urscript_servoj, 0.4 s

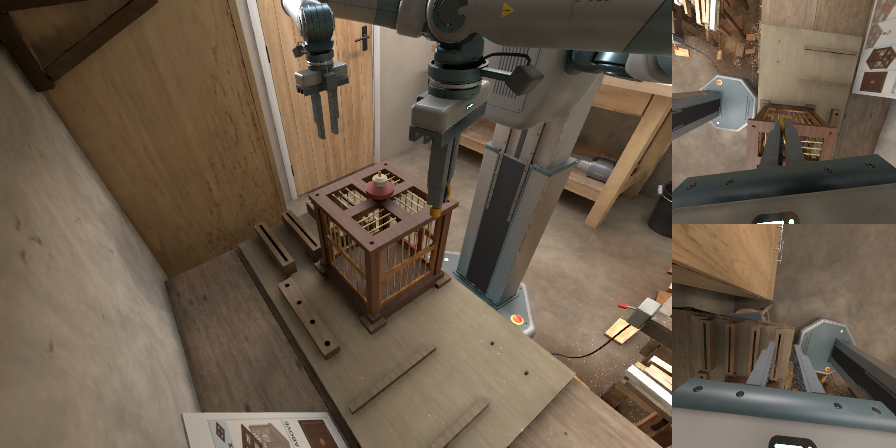R joints 108 51 -103 129 -81 83 -18, 470 -232 246, 0 0 -100, -100 -8 0, 32. L joints 111 48 -98 122 104 -89 1, 503 227 307, 2 1 -100, 95 32 2, 5. Torso joints 793. Base. Camera 826 526 623, -31 -69 -65, -87 48 -9
servoj([1.8791, 0.8846, -1.8058, 2.2513, -1.4213, 1.4510, -0.3105]) # right
rq_move(190) # right
servoj([1.9362, 0.8374, -1.7186, 2.1234, 1.8228, -1.5530, 0.0176]) # left
rq_move(244) # left
set_torso([0.793])
set_base([0.000, 0.000, 0.0000])

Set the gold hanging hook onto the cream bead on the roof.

servoj([1.8796, 0.8846, -1.8051, 2.2513, -1.4203, 1.4507, -0.3105]) # right
servoj([1.9955, 0.5783, -1.6746, 1.9403, 1.9316, -1.5614, 0.1884]) # left
rq_move(255) # left
